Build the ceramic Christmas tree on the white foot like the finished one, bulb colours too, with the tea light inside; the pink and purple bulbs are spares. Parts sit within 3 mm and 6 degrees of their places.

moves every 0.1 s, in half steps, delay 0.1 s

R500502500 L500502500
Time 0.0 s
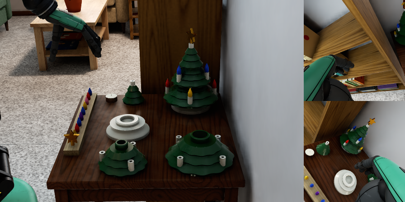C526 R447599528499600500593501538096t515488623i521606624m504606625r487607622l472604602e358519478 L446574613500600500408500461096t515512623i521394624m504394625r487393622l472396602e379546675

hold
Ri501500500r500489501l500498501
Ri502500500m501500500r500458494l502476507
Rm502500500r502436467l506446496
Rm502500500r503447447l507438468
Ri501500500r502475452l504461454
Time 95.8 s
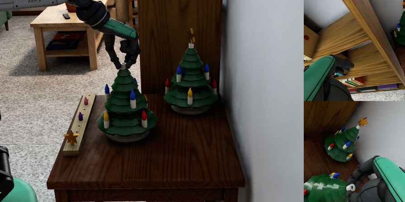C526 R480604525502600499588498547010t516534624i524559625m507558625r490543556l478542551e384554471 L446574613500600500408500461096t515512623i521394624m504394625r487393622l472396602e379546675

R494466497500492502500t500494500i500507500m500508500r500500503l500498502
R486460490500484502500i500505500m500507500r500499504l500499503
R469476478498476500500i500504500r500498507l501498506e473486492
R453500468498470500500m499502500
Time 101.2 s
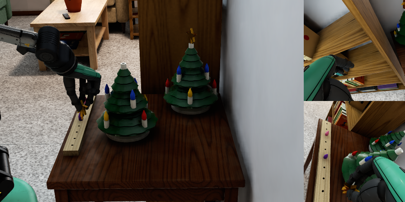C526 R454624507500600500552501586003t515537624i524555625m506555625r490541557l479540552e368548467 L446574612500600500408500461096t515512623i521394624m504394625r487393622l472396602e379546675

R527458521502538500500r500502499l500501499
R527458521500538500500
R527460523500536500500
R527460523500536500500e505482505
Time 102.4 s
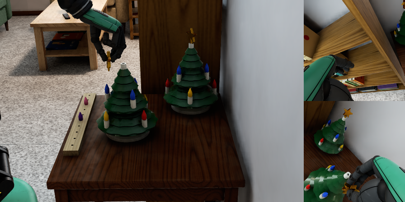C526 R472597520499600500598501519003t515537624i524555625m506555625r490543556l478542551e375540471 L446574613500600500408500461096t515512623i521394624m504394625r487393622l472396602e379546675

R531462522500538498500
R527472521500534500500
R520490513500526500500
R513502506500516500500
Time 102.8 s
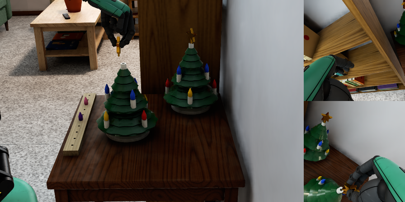C526 R479589525500600500600500493003t515537624i524555625m506555625r490543556l478542551e387550472 L446574613500600500408500461096t515512623i521394624m504394625r487393622l472396602e379546675

hold
hold
R498502500500500500500
hold
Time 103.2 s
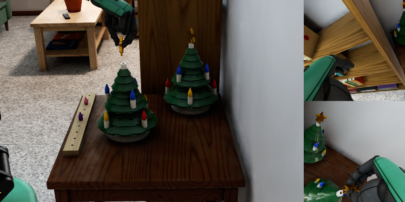C526 R480590525500600500599500489003t515537624i524555625m506555625r490543556l478542551e391557474 L446574612500600500408500461096t515512623i521394624m504394625r487393622l472396602e379546675

hold
R496512503498490498500
R494520503497482496500
R496518501497486496500
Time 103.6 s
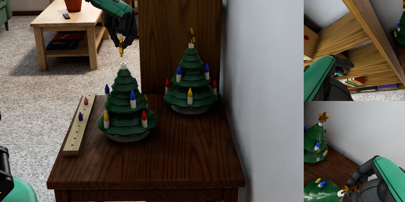C526 R480591526500600499600500493003t515537624i524555625m506555625r490543556l478542551e390556473 L446574613500600500408500461096t515512623i521394624m504394625r487393622l472396602e379546675

R500514498
R504512497500498500500t500511497i498494498m500494497
R503510495
R502508498
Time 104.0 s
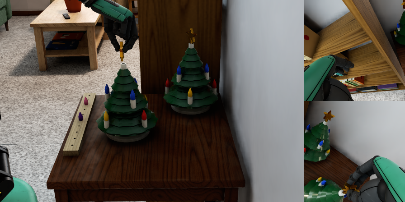C526 R480594525502600498600498498004t515536624i524555625m506555625r490543556l478542551e388552473 L446574613500600500408500461096t515512623i521394624m504394625r487393622l472396602e379546675

R500508498
R500508498
R500508500
R498510500
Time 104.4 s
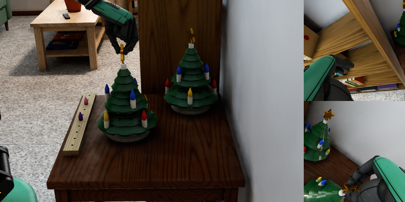C526 R480595525502600498600498498004t514536624i523555625m506555625r490543556l478542551e388552473 L446574613500600500408500461096t515512623i521394624m504394625r487393622l472396602e379546675

R498510500
hold
hold
hold
R500494500
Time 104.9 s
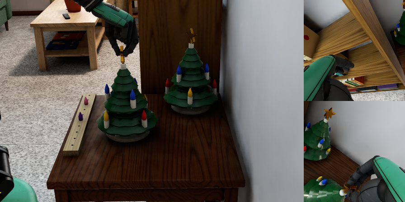C526 R480596525502600498600498498004t514536624i523555625m506555625r490543556l478542551e387551473 L446574613500600500408500461096t515512623i521394624m504394625r487393622l472396602e379546675

R498484500
R498480500
R498480500
R500482500
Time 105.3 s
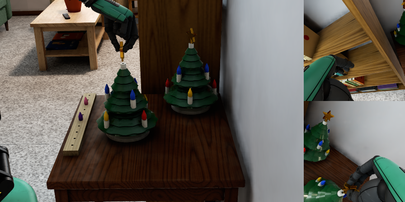C526 R480592525502600498600498498004t514536624i523555625m506555625r490543556l478542551e388552473 L446574613500600500408500461096t515512623i521394624m504394625r487393622l472396602e379546675

R500484500
R500490500
hold
hold
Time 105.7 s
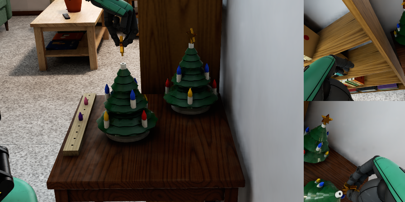C526 R480589525501600499600498498004t514536624i523555625m506555625r490543556l478542551e388553473 L446574613500600500408500461096t515512623i521394624m504394625r487393622l472396602e379546675

hold
R495510505500492500500
R491516507500486500500
R494516503500490500500
R500512500
